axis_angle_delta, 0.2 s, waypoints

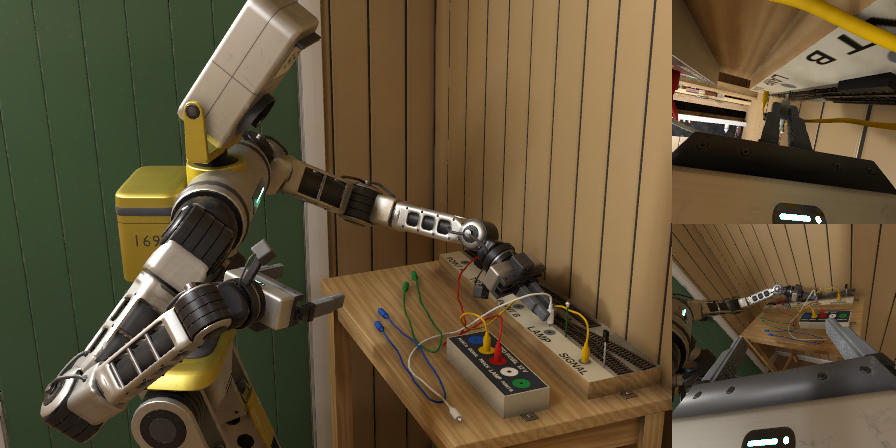R 223 -280 280, 55 82 -18, 81 -57 -14, 110. L 627 70 73, 58 -67 -47, 76 65 0, 11. Base. Camera 393 -1587 872, -9 93 -35, 100 8 -3

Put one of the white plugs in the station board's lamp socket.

right position: 0.0 0.0 0.0
left position: 0.0 0.0 -0.1; rotation: 0.80 -0.10 -0.59 0.2; gripper: 0.0
base: 0.0 0.0 0.0
